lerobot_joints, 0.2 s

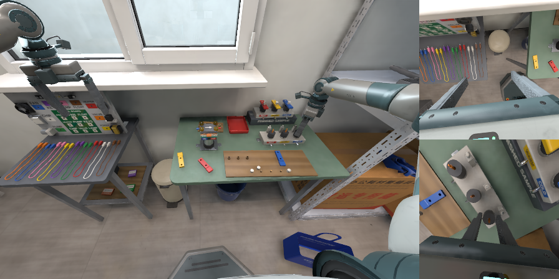R joints 101 58 -117 69 -78 75 143, 653 -571 67, 0 0 -100, 71 -71 0, 41. L joints 110 53 -92 88 -79 104 -144, 626 394 293, 0 0 -100, 0 -100 0, 128. Torso joints 608. Base. Camera 137 -11 585, 70 -8 -71, -12 -99 0
{"right_j1.pos": 100.9, "right_j2.pos": 58.0, "right_j3.pos": -117.0, "right_j4.pos": 69.3, "right_j5.pos": -77.9, "right_j6.pos": 75.5, "right_j7.pos": 143.4, "right_grip.pos": 32, "left_j1.pos": 109.8, "left_j2.pos": 52.7, "left_j3.pos": -92.5, "left_j4.pos": 87.8, "left_j5.pos": -78.5, "left_j6.pos": 103.6, "left_j7.pos": -143.8, "left_grip.pos": 100, "t1.pos": 607.6, "forward.pos": 0.0, "left.pos": 0.0, "turn_left.pos": 0.0}

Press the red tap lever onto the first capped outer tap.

{"right_j1.pos": 104.2, "right_j2.pos": 58.5, "right_j3.pos": -115.7, "right_j4.pos": 71.0, "right_j5.pos": -78.4, "right_j6.pos": 79.7, "right_j7.pos": 132.9, "right_grip.pos": 32, "left_j1.pos": 109.8, "left_j2.pos": 52.7, "left_j3.pos": -92.5, "left_j4.pos": 87.8, "left_j5.pos": -78.5, "left_j6.pos": 103.6, "left_j7.pos": -143.8, "left_grip.pos": 100, "t1.pos": 607.6, "forward.pos": -0.1, "left.pos": 0.1, "turn_left.pos": 0.0}
